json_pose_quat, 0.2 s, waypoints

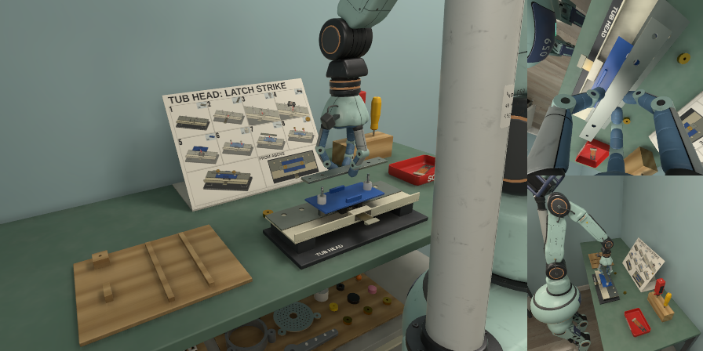R 308 24 139, -6 0 -100, 100 1 -6, 26, tips 0 -25 147, 15 12 145, -15 12 145. Base. Camera -234 500 422, 82 -43 -39, -48 -88 -4
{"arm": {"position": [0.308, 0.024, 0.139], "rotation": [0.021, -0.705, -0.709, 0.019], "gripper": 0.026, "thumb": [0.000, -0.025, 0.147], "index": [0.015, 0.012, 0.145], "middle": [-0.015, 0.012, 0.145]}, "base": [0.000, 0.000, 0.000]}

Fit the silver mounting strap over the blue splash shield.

{"arm": {"position": [0.308, 0.023, 0.134], "rotation": [0.021, -0.708, -0.706, 0.019], "gripper": 0.011, "thumb": [0.000, -0.014, 0.143], "index": [0.011, 0.006, 0.143], "middle": [-0.011, 0.005, 0.142]}}
